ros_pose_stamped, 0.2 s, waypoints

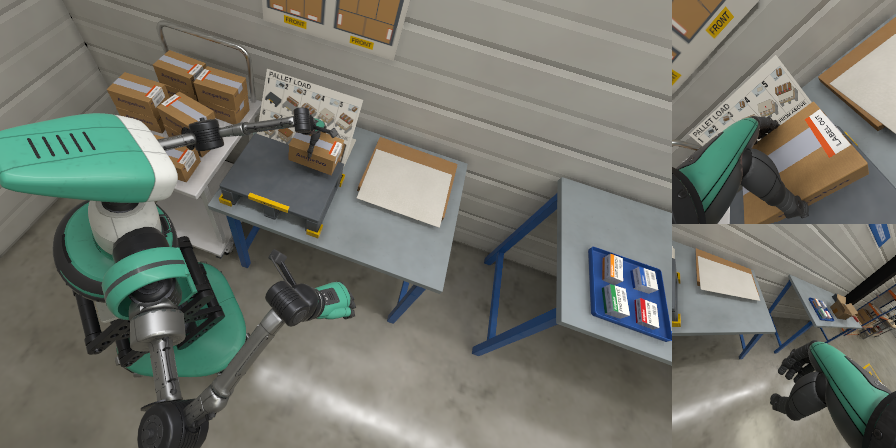R 404 -440 365, 0 1 -100, 100 -8 0, 30, tips 15 24 124, 21 70 125, 4 70 125, -12 70 122, -28 72 109. L 710 155 192, 0 -1 -100, -77 -63 0, 96, tips 15 14 121, 21 -113 120, 4 -112 124, -12 -111 120, -28 -104 102. Base. Camera 220 -626 1160, 34 39 -85, 86 -50 11
right_pose: {position: {x: 0.4036, y: -0.4401, z: 0.3645}, orientation: {x: -0.736, y: -0.677, z: -0.002, w: 0.005}}
right_gripper: {position: 0.0302}
right_thumb: {thumb_x: 0.0150, thumb_y: 0.0244, thumb_z: 0.1245}
right_index: {index_x: 0.0210, index_y: 0.0696, index_z: 0.1252}
right_middle: {middle_x: 0.0041, middle_y: 0.0696, middle_z: 0.1249}
right_ring: {ring_x: -0.0124, ring_y: 0.0697, ring_z: 0.1217}
right_little: {little_x: -0.0277, little_y: 0.0723, little_z: 0.1092}
left_pose: {position: {x: 0.7096, y: 0.1552, z: 0.1916}, orientation: {x: 0.904, y: -0.428, z: 0.003, w: 0.001}}
left_gripper: {position: 0.0960}
left_thumb: {thumb_x: 0.0147, thumb_y: 0.0143, thumb_z: 0.1214}
left_index: {index_x: 0.0214, index_y: -0.1130, index_z: 0.1200}
left_middle: {middle_x: 0.0042, middle_y: -0.1115, middle_z: 0.1235}
left_ring: {ring_x: -0.0123, ring_y: -0.1114, ring_z: 0.1196}
left_little: {little_x: -0.0280, little_y: -0.1040, little_z: 0.1022}
base: {forward: 0.0000, left: 0.0000, turn_left: 0.000}

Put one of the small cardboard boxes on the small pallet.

right_pose: {position: {x: 0.4030, y: -0.4404, z: 0.3646}, orientation: {x: -0.736, y: -0.677, z: -0.002, w: 0.005}}
right_gripper: {position: 0.0305}
right_thumb: {thumb_x: 0.0151, thumb_y: 0.0246, thumb_z: 0.1251}
right_index: {index_x: 0.0209, index_y: 0.0697, index_z: 0.1252}
right_middle: {middle_x: 0.0041, middle_y: 0.0691, middle_z: 0.1254}
right_ring: {ring_x: -0.0125, ring_y: 0.0697, ring_z: 0.1218}
right_little: {little_x: -0.0276, little_y: 0.0721, little_z: 0.1092}
left_pose: {position: {x: 0.7088, y: 0.1565, z: 0.1711}, orientation: {x: 0.904, y: -0.428, z: 0.009, w: 0.006}}
left_thumb: {thumb_x: 0.0094, thumb_y: -0.0029, thumb_z: 0.1235}
left_index: {index_x: 0.0207, index_y: -0.0977, index_z: 0.1248}
left_middle: {middle_x: 0.0048, middle_y: -0.0986, middle_z: 0.1255}
left_ring: {ring_x: -0.0119, ring_y: -0.0999, ring_z: 0.1226}
left_little: {little_x: -0.0281, little_y: -0.1040, little_z: 0.1022}
base: {forward: 0.0002, left: -0.0001, turn_left: 0.000}
